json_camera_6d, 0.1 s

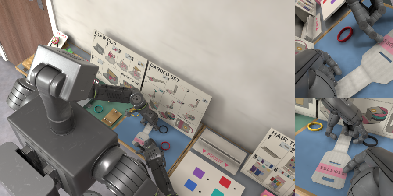R -27 232 1405, -56 30 77, 55 -56 62, 38, tips 13 4 104, 12 74 106, 5 36 63, -8 34 56, -18 33 50. L 9 148 1489, -7 60 79, -87 -43 25, 27, tips 13 -12 91, 13 -67 92, 5 -37 62, -8 -33 55, -18 -33 50. Base. Camera 1275, 7 -60 -79
{"right": {"position": [-0.027, 0.232, 1.405], "rotation": [-0.620, -0.770, -0.147, 0.552, -0.562, 0.616], "gripper": 0.038, "thumb": [0.013, 0.004, 0.104], "index": [0.012, 0.074, 0.106], "middle": [0.005, 0.036, 0.063], "ring": [-0.008, 0.034, 0.056], "little": [-0.018, 0.033, 0.050]}, "left": {"position": [0.009, 0.148, 1.489], "rotation": [-0.489, 0.674, -0.554, -0.870, -0.425, 0.250], "gripper": 0.027, "thumb": [0.013, -0.012, 0.091], "index": [0.013, -0.067, 0.092], "middle": [0.005, -0.037, 0.062], "ring": [-0.008, -0.033, 0.055], "little": [-0.018, -0.033, 0.050]}, "base": [0.000, 0.000, 0.000]}

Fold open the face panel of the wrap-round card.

{"right": {"position": [-0.028, 0.235, 1.407], "rotation": [-0.618, -0.774, -0.139, 0.552, -0.553, 0.625], "gripper": 0.039, "thumb": [0.013, 0.004, 0.104], "index": [0.010, 0.075, 0.105], "middle": [0.005, 0.037, 0.063], "ring": [-0.008, 0.034, 0.056], "little": [-0.018, 0.033, 0.050]}, "left": {"position": [0.009, 0.154, 1.497], "rotation": [-0.489, 0.675, -0.552, -0.870, -0.425, 0.250], "gripper": 0.027, "thumb": [0.013, -0.012, 0.091], "index": [0.013, -0.066, 0.092], "middle": [0.005, -0.037, 0.062], "ring": [-0.008, -0.034, 0.056], "little": [-0.018, -0.032, 0.050]}, "base": [0.000, 0.000, 0.000]}
